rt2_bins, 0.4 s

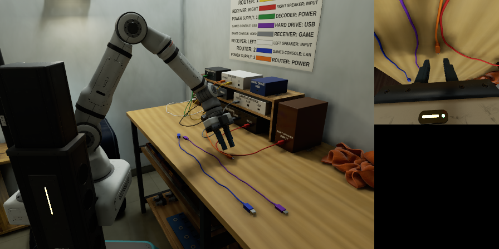R 140 -519 55, -44 -36 -82, 63 -78 0, 29. Base. Camera -763 -423 491, 93 6 -36, 5 -100 -3

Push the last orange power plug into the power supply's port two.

0 129 126 106 128 128 126 188 128 128 128
